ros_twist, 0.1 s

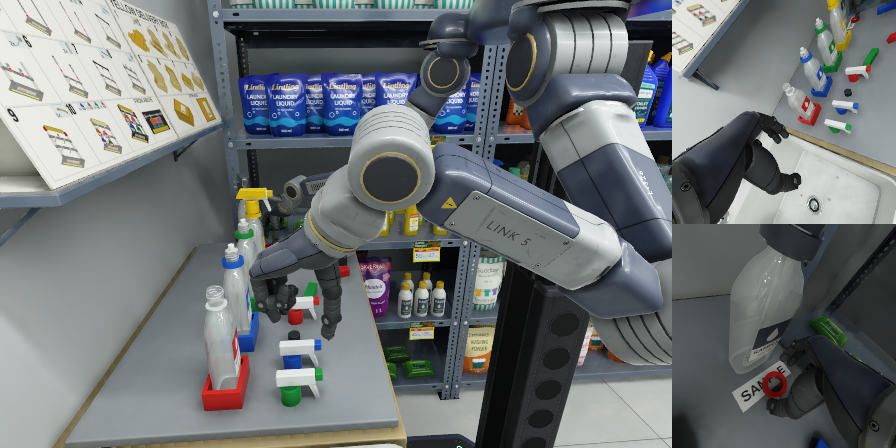R 560 -504 61, 20 11 -97, 51 -86 1, 61, tips 15 9 124, 23 85 125, 6 85 126, -10 40 66, -21 39 60. L 407 310 301, 0 0 -100, -81 59 0, 57, tips 15 -11 125, 24 -83 126, 6 -83 126, -10 -40 66, -21 -39 59. Base. Camera 384 679 563, -5 -93 -36, -100 5 -1

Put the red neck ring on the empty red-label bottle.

right_twist: {linear: {x: -0.001, y: 0.003, z: -0.070}, angular: {x: 0.00, y: 0.00, z: 0.00}}
right_gripper: {position: 0.051}
right_thumb: {thumb_x: 0.000, thumb_y: 0.000, thumb_z: 0.000}
right_index: {index_x: 0.000, index_y: 0.000, index_z: 0.000}
right_middle: {middle_x: 0.000, middle_y: 0.000, middle_z: 0.000}
right_ring: {ring_x: 0.000, ring_y: 0.000, ring_z: 0.000}
right_little: {little_x: 0.000, little_y: 0.000, little_z: 0.000}
left_twist: {linear: {x: 0.000, y: 0.000, z: 0.000}, angular: {x: 0.00, y: 0.00, z: 0.00}}
left_gripper: {position: 0.057}
left_thumb: {thumb_x: 0.000, thumb_y: 0.000, thumb_z: 0.000}
left_index: {index_x: 0.000, index_y: 0.000, index_z: 0.000}
left_middle: {middle_x: 0.000, middle_y: 0.000, middle_z: 0.000}
left_ring: {ring_x: 0.000, ring_y: 0.000, ring_z: 0.000}
left_little: {little_x: 0.000, little_y: 0.000, little_z: 0.000}
cmd_vel: {linear: {x: 0.000, y: 0.000}, angular: {z: 0.00}}
